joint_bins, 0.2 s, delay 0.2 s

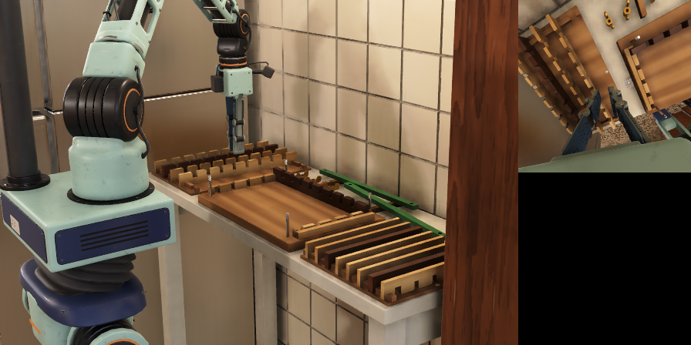R joints -42 39 -7 88 6 53 44, 475 333 90, 0 0 -100, -20 -98 0, 20. Torso joints 425. Base. Camera -465 -1295 590, 50 81 -29, 85 -53 -3

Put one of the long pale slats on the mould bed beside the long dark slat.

127 133 131 124 126 126 121 37 128 128 128 128
